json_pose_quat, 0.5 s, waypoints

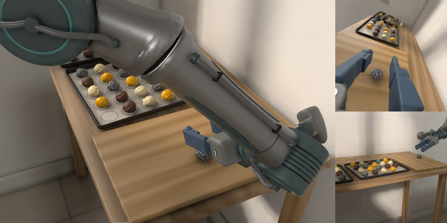R 680 -99 90, 5 90 -42, 100 -1 9, 46. Camera 353 -584 555, 34 73 -59, 91 -42 0
{"arm": {"position": [0.680, -0.099, 0.090], "rotation": [0.350, -0.582, -0.611, -0.407], "gripper": 0.046}}

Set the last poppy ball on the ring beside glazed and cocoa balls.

{"arm": {"position": [0.682, -0.112, 0.072], "rotation": [0.374, -0.627, -0.525, -0.438]}}
